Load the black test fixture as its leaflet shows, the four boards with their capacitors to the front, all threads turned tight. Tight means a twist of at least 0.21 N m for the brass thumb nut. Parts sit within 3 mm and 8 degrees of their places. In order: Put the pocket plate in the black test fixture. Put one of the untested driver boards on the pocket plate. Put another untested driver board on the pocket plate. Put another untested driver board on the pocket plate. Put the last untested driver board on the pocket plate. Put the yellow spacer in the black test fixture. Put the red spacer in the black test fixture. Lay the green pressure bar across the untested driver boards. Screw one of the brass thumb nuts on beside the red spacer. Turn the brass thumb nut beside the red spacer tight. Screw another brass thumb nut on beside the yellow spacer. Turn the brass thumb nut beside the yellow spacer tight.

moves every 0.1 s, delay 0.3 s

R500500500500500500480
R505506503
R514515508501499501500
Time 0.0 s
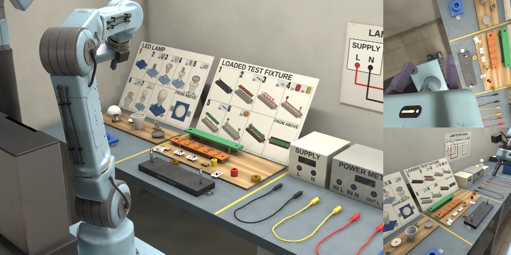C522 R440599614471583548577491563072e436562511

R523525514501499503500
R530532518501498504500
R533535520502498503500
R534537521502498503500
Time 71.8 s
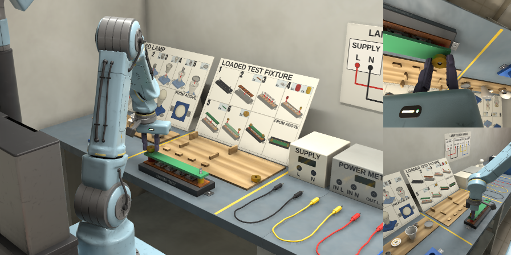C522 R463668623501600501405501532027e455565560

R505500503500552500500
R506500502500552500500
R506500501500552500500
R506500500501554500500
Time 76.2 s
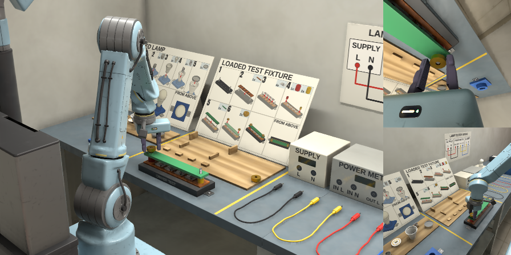C522 R463668621501600500406501466035e457565559

R506500497500450500500
R507500497500449500500
R507500499500450500500
R508500500500450500500
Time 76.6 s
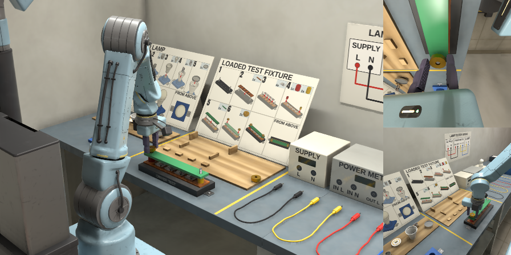C522 R465668618501600500457500410035e460565557

R507500502500450500485
R504500503500466500500
R501500503500487500500
R500500501500498500500
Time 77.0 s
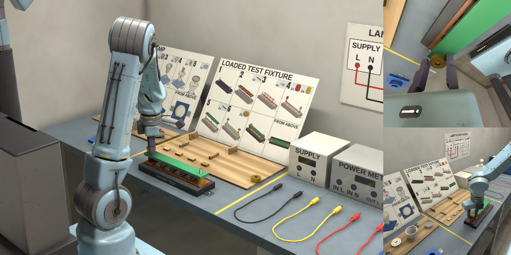C522 R468668618501600500531500405035e464565556

hold
hold
R500500500500502500500
R498500499500518500490
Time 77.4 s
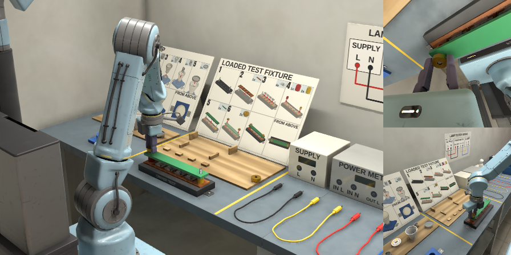C522 R468668619501600500551500414027e466566556

R496501498500538500500
R494501499500548500500
R494501500500551500500
R494501501500551500500
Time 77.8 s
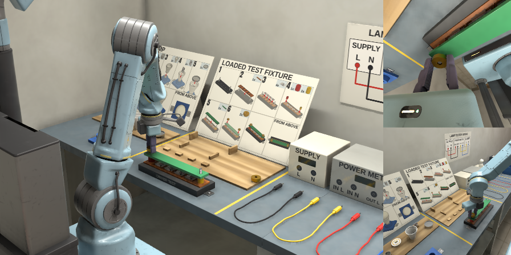C522 R468668619501600500533500406027e466566556

R494501502500550500500
R495501503500550500500
R495500504500551501500
R496501505500551500500
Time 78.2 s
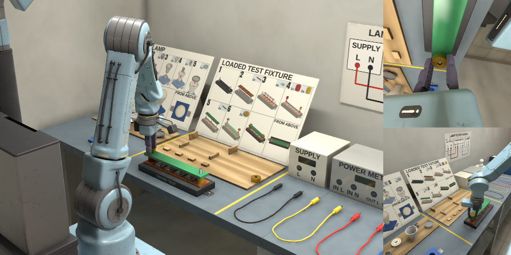C522 R465668619501600500459500409027e461565557

R497501506500550500500
R498500506500551501500
R499501506500550500500
R501501506500551500500
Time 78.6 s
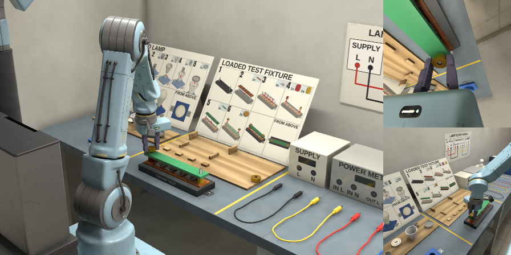C522 R463668621501600500407501463027e458565558

R502500506501552501500
R503500506501553500500
R504501505500553500500
R505500504500554501500
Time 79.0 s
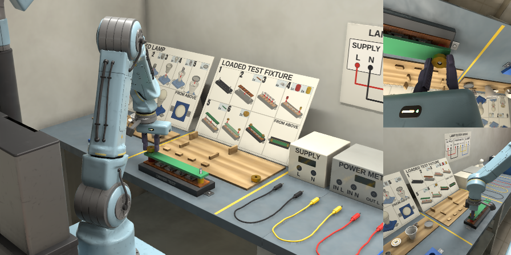C522 R463668623501600500404501528027e456565561

R506501503500555500500
R506501502500554500500
R507500500501555500500
R507500499501556500500
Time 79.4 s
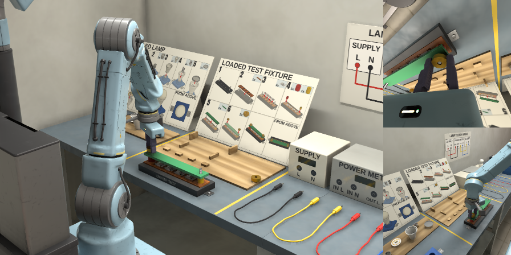C522 R465668625501600500454500589027e454566563

R506501498500555500500
R506501497500555500500
R505500496501554500500
R504501495501553500500
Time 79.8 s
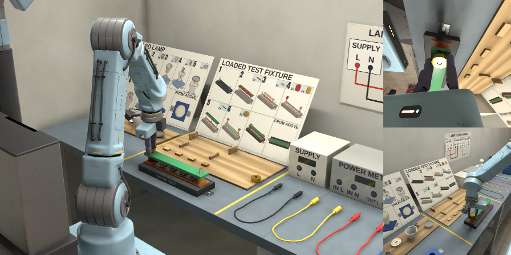C522 R468668625501600500544500590027e451566564

R503501494500553500500
R501501494500554500500
R500501494501548500500
R500501497500527500500
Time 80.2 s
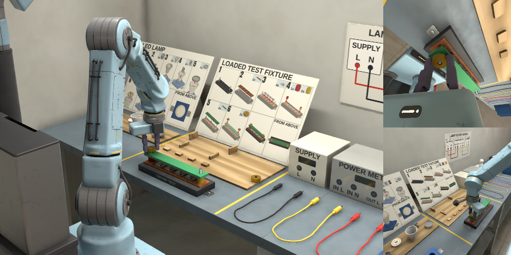C522 R470668623500600500596500529027e449566564

R500501499500510500500
hold
hold
R500500500500500500510
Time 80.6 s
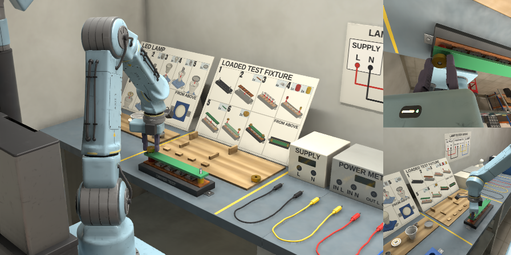C522 R470668621500600500597500474027e447565563

R500500500500500500508
hold
hold
R501501501500494500500
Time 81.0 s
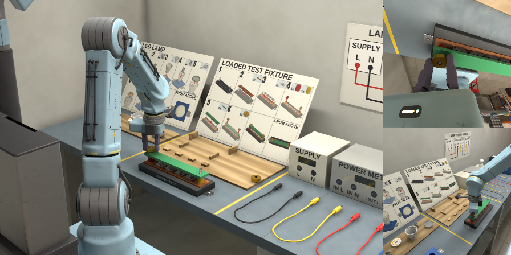C522 R470668621500600500596500473030e446565563

R502501503500476500500
R503500505500458500500
R501499506500450500500
R499500507500448500500
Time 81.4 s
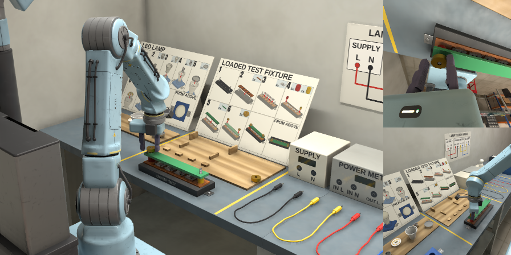C522 R470669621500600500598500481036e447565563

R496500508500445500500
R495500507500445500500
R493500505500444500500
R493500503500444500500
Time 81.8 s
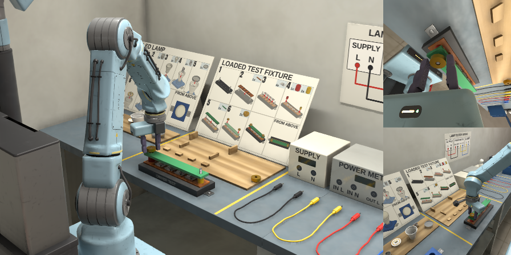C522 R470669624500600500584500554035e449566564

R492500502500445500500
R492500500500445500500
R492500498500446500500
R493500497500446499500
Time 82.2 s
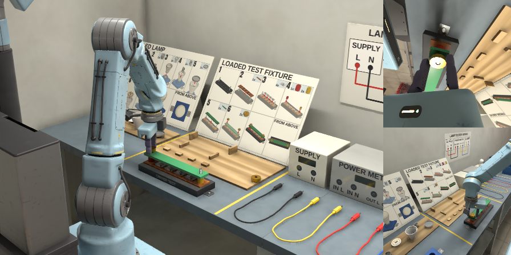C522 R467668626500600500515500599035e452566565

R494501496500448499500
R494500495500447500500
R496500494500448500500
R497500493500449500500
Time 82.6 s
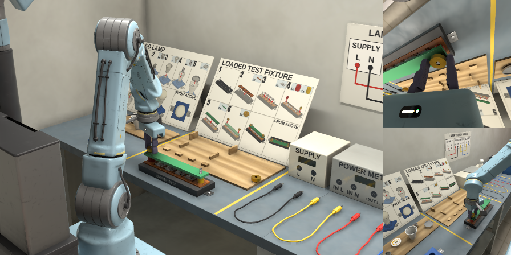C522 R464669625501600500437500578035e454566563

R499500492500449500500
R500500493500449500500
R501500493500450500500
R503500493500450500500
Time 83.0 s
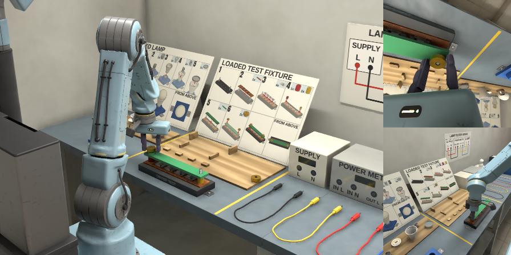C522 R462669622500600500401500510035e456565561

R504500493500449500500
R505500495500450500500
R506500496500450500500
R507500497500450500500
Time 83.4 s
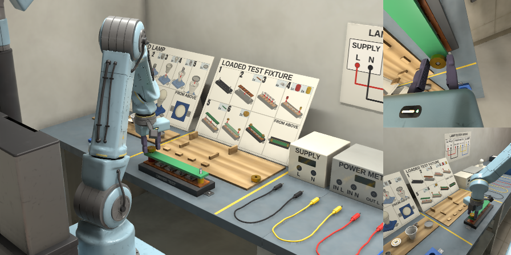C522 R463669619500600500421500438035e458565558

R507500498500450500500e512501496
R507500500500450500500
R508500501500449500500
R506500502501459500485
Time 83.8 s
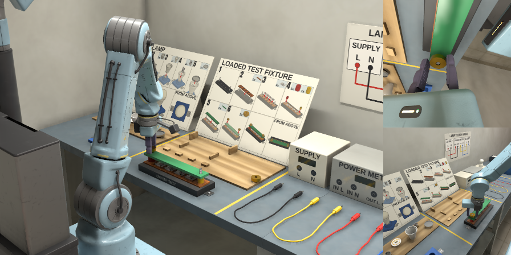C522 R465669618501600500477500403035e461565556

R502500503501479500500
R499500503
hold
hold
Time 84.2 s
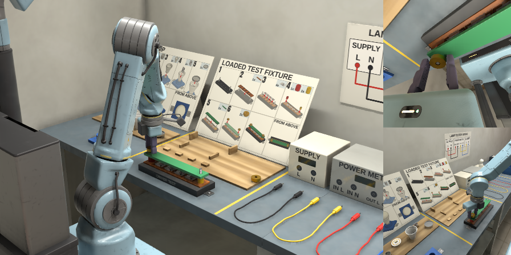C522 R468669618501600500549500413032e466566556

hold
R499500499499510500500
R497500498499530500490
R495500498500545500500
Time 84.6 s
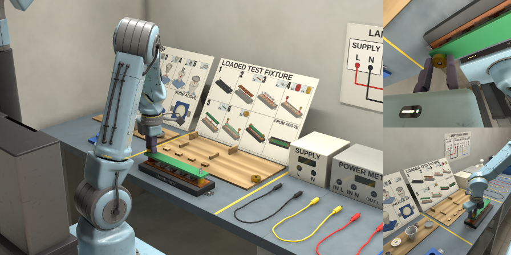C522 R468669619501600500550500414027e467566556

R494500499500551500500
R494500500500551501500
R494500502500551501500
R494500503500551500500
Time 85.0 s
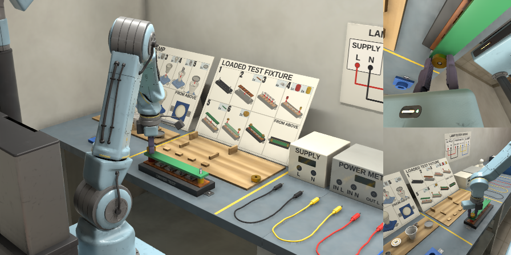C522 R467669619501600500504500400027e464565556

R495500504500550500500
R496500505500551501500
R497500505500550501500
R498500506500551500500
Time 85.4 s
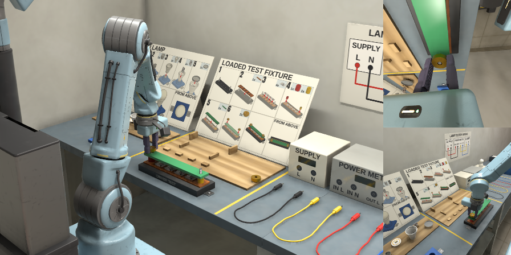C522 R464669619501600500433501426027e460565557

R499500506500550500500
R500500506500551501500
R501500506500550501500
R502500506500552501500
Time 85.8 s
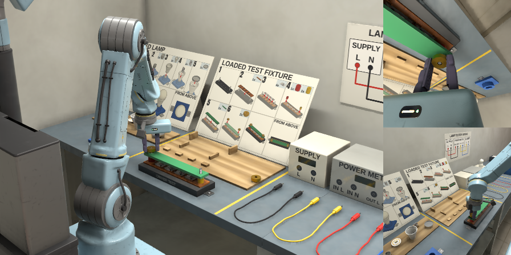C522 R463669622501600500400501493027e457565559

R504500506500553501500
R505500505501552501500
R506500504501554500500
R506500502501554500500
